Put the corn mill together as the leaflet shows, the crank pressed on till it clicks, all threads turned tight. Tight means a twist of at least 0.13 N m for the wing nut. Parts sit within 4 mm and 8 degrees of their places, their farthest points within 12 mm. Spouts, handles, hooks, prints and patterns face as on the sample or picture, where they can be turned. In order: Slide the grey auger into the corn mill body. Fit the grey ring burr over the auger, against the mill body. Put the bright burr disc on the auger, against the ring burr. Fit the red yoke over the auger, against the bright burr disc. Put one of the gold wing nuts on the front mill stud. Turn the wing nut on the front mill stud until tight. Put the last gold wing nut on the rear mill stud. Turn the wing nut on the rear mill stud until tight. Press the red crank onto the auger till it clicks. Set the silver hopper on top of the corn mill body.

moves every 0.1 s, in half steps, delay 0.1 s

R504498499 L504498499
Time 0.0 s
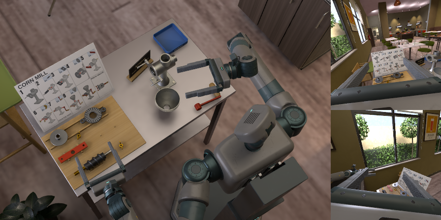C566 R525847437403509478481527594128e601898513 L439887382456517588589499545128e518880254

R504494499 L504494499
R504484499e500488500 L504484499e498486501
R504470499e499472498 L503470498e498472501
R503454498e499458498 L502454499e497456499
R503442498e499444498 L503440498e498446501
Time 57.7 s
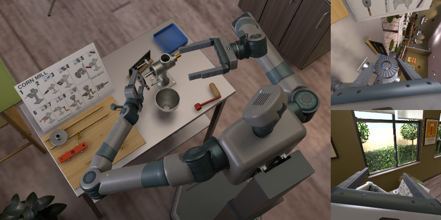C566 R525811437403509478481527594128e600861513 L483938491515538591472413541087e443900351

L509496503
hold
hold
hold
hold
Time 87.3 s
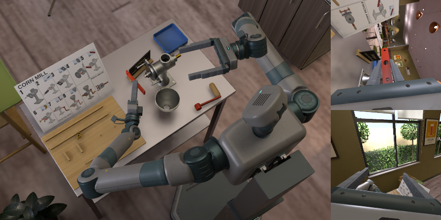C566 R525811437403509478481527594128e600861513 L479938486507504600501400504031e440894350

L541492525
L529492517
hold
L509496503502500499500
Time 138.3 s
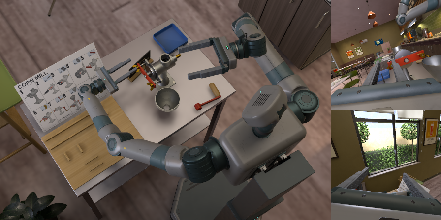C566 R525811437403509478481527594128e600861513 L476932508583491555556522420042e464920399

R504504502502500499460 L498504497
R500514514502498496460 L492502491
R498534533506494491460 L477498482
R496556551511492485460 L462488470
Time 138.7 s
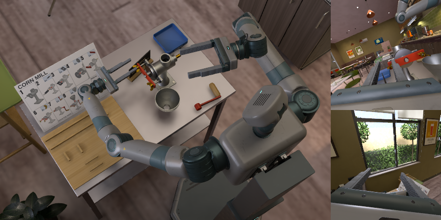C566 R525812437403510478481526595095e601862513 L476932508582492556556523421042e464920398

R499582562516490481460 L448472460
R508604568517488479477 L440454452
R518620565517488479500 L440444452
R528628561517488479500 L447440454
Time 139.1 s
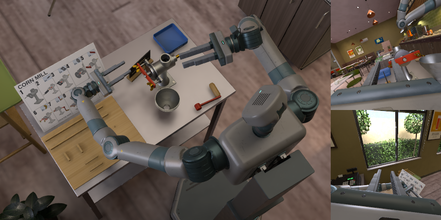C566 R524826448406523473477520595034e615875517 L466927501582493557556524421042e458916393

R532632553515488480500 L459448465
R536636548515490480500 L470460474
R540638543514490481500 L481474484
R542638539514490481500
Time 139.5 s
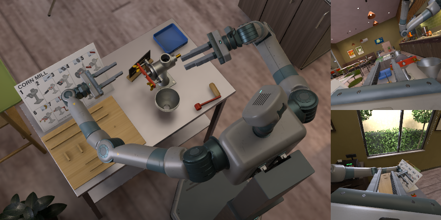C566 R529849458412536470473514595034e630890517 L458919495582493556556524421042e454912390

R545636537513490484500
R546636534513492484500 L503496498
R547636533513492484500
R548636530513492484500
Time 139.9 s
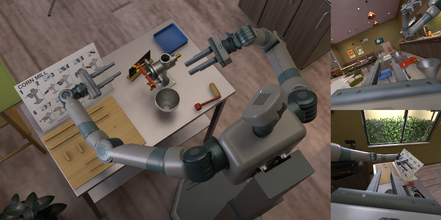C566 R535869464417545468470511595034e642900514 L457918495582493556556524421042e454912390

R549636529513492484500
R550636526511492485500
R551636525511492485500
R552636522511494485500
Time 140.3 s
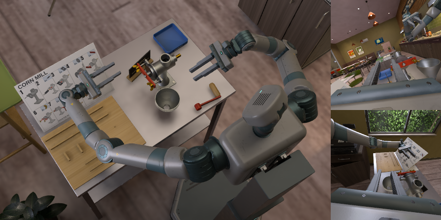C566 R544895469423556468465506594034e661912507 L457918495582493556556524421042e454912390

R554636521511494485500
R554634518510494486500
R557634516510494486500
R558634513509494489500
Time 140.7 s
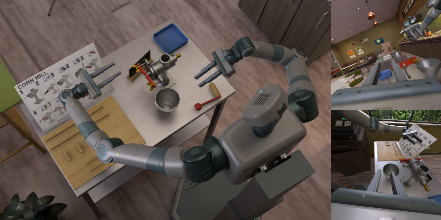C566 R552918473429563469462504592034e675918499 L457918495582493556556524421042e454912390

R558634513509494489500
R558634511509494489500
R556632507509494489500
R551630504509496489500
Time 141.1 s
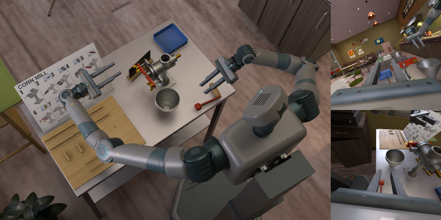C566 R561938475434569469459502591034e685921493 L457918495582493556556524421042e454912390

R540622499508496490500
R520606494
R504584492504498495500
R493558490
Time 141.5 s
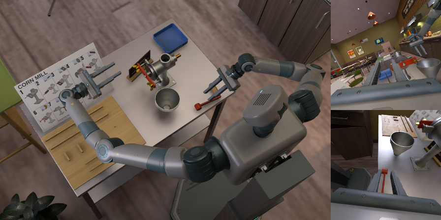C566 R567959476439573470457500590034e692924485 L458918495582493556556524421042e454912390

R490534490
R494516495
hold
hold
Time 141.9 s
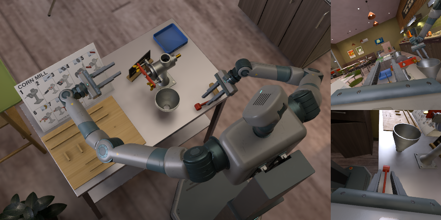C566 R566968474440574471456500590034e690928483 L457918495582493556556524421042e454912390

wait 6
R502498496 L502498496
hold
hold
hold
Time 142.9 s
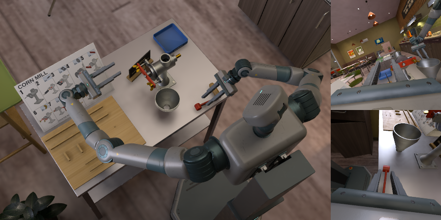C566 R566968474440574471456500590034e690928483 L457918494582493556556524421042e454912390

hold
R502506499
R499514498
R496528498500502500500
R494538495
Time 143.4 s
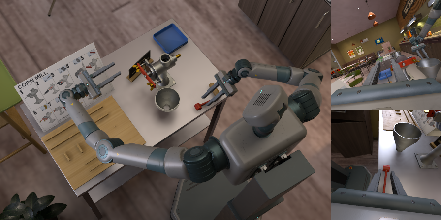C566 R566969474440574471457500590034e690929482 L457918494582493556556524421042e454912390

R491542494
R491540494
R494530495
R497522495
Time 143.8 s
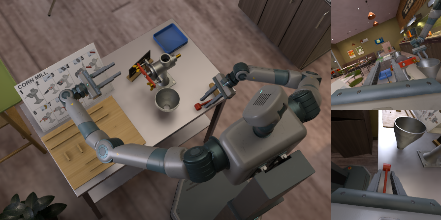C566 R564976473440574471457500590034e689932480 L457918494582493556556524421042e454912390

R498510497
hold
hold
R502498499500500500466
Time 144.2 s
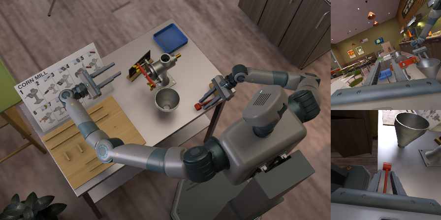C566 R564978473440574471457500590034e688932479 L457918494582493556556524421042e454912390

hold
hold
hold
hold
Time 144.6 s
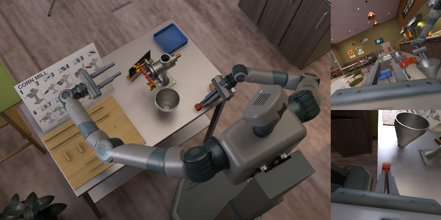C566 R564978473440575471457500590008e688932479 L457918494582493556556524421042e454912390

R502496499
R502490499
R502474499
R502458499
R502442499
R502434499
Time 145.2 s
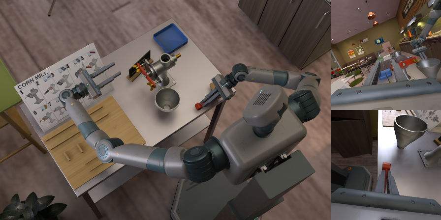C566 R564974473439574471457500590008e688931481 L457918494582493556556524421042e454912390

R503440501
R503454501
hold
R502486499
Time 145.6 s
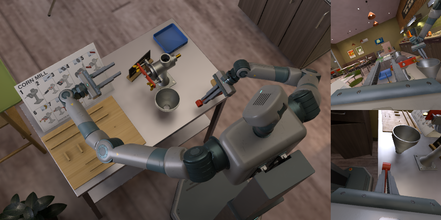C566 R564965473440574471457500590008e688929484 L457918494582493556556524421042e454912390

hold
hold
hold
R501486502502502499500
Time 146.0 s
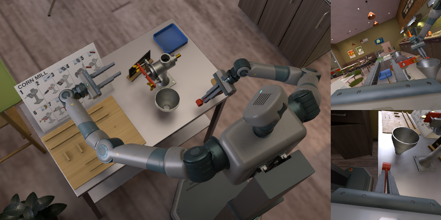C566 R564964473439574471457500590008e688928484 L457918494582493556556524421042e454912390

R500470507503504498500
R497442517504508495500
R495418525505512494500
R491396533506518491500
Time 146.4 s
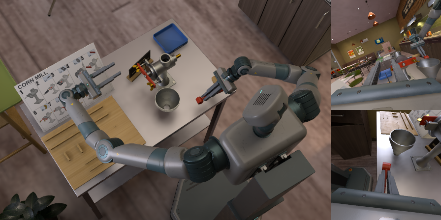C566 R563957476440576475461500592008e686926487 L457918494582493556556524421042e454912390

R490384541506524491500
R487380548506528488500
R486382553508532490500
R484392557508538490500
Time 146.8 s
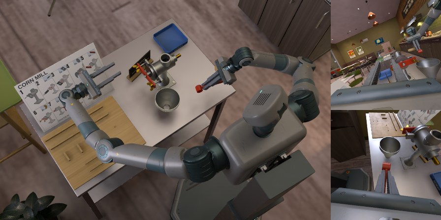C566 R561938483442580486476499597008e677920497 L457918494582493556556524421042e454912390

R484402562509542492500
R484420562507544493500
R484434562507544495500
R483448560507544495500
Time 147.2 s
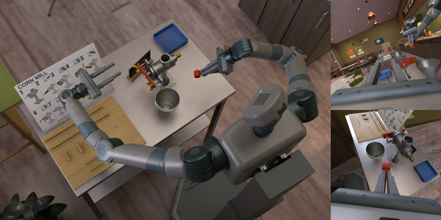C566 R558924494444583504501496600008e666913505 L457918494582493556556524421042e454912390

R485458559506546498500
R487468558506546501500
R488476557506546501500
R490486556505546504500
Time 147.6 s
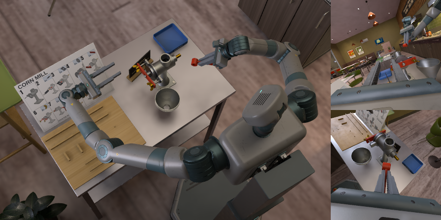C566 R555918504447582521527493596008e658910508 L457919494582493556556524421042e454912389

R489494554505546504500e471492508
R489506551505546507500e481488508
R489516551503546508500e485498503
R490534548502546511500e489512495
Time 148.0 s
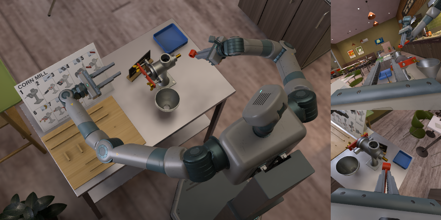C566 R552919513452580536552493585008e654909509 L457919494582493556556524421042e454912389

R490546548502546511500e497514495 L505496497
R490560546502544511500e496522488
R491568543502542511500e492536478
R484568530502536511500e482548471
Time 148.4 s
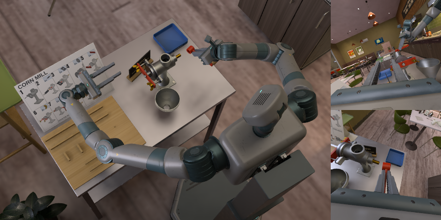C566 R550927521457577547571496571008e654912508 L457918494582493556556524421042e454912389

R480562516501530509500e473546472
R471542500502520506500e468522488
R468524486e465498505
R471508483e469482514
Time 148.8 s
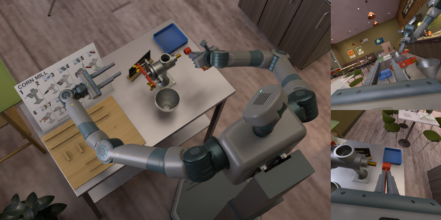C566 R545937524461574555582499558008e649918504 L457918494582493556556524421042e454912389

R481500484e477478516
R490498490e489476515
Re496476515
R502498496497500499500
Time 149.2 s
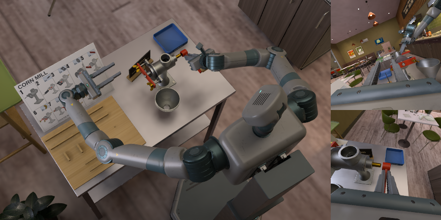C566 R542938522461574556582500557008e646916505 L457918494582493556556524421042e454912389

hold
hold
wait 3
R501498497
R497498495
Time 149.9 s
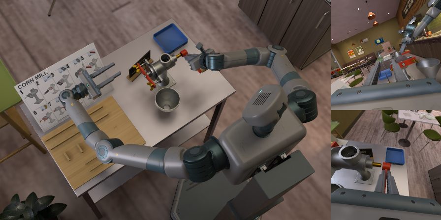C566 R542938522461574555582500557008e646914507 L457918494582493556556524421042e454912389

R493498493e486494505
R492498491e485492506
R492498491e485490506
R490496490e485490506
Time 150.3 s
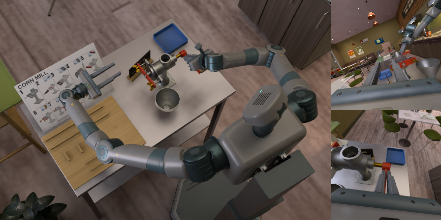C566 R541938521461574555582500557008e645914507 L457918494582493556556524421042e454912389

R490496485e485490506
R489496484e485490506
R490496485e483490504
R491496487e483490504
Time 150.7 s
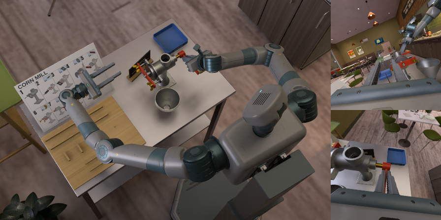C566 R539938520462574555582500557008e642912508 L457918494582493556556524421042e454912389

R491496487e483490504
R491496487e485490506
R491496487e485490506
R491496487e485490506
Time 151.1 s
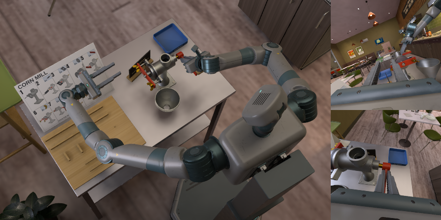C566 R537938518462574555582500557008e640911508 L457918494582493556556524421042e454912389

R490496485e486490505
R491496487e489492502
Re491494501
hold
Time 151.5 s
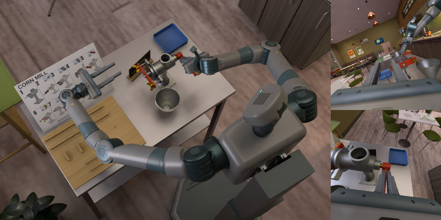C566 R536938518462574556582499557008e638909509 L458918495582493556556524421042e454912389

hold
R485496481e484494501
R476496475e475488503
R468496471e467484506
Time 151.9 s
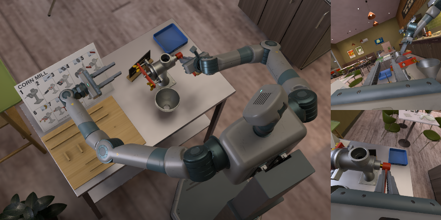C566 R536938518463574556583499556008e637909509 L458918495582493556556524421042e454912389

R466496468e467482506
R462496466e468480507
R461496464e470480506
R461496464e473480507
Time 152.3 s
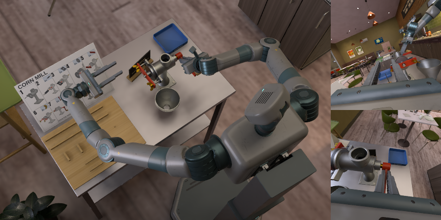C566 R536938518464574557583498556008e635905511 L459918495583494556556524421042e454912389

R463496467495496503500e480482506
R481496479e506484508
R499496491e532490507
R507496495e538494505
